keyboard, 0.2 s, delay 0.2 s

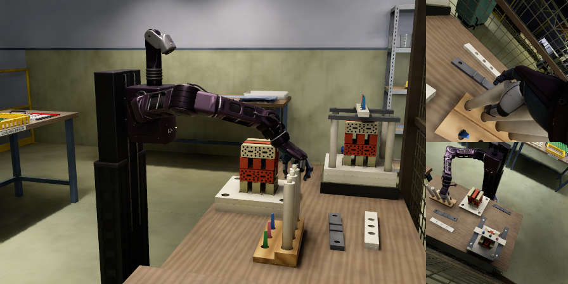R 265 397 1330, 0 100 -1, 96 0 -28, 46, tips 12 10 104, 20 69 106, 6 69 105, -8 34 55, -18 32 50. Base. Camera 586, 0 21 98, 100 0 0

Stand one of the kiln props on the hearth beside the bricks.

> x7 thumb 0 6 0 index 0 -5 0 middle 0 -5 0
